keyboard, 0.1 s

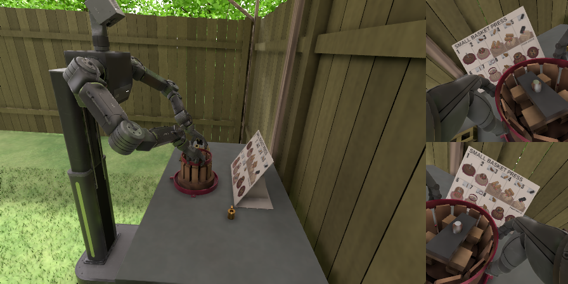R -64 545 1003, 2 97 25, 99 1 -13, 56, tips 7 6 104, 17 77 105, 5 73 105, -8 34 51, -18 33 46. L -58 546 1164, 0 97 -26, -100 -1 -7, 60, tips 6 -4 104, 17 -78 105, 5 -74 105, -8 -34 53, -18 -33 48. Base. Camera 715, 2 39 92, 100 -5 0

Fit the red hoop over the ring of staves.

R> f4 x1 index 0 1 0 middle 0 1 0 L> f4 x3
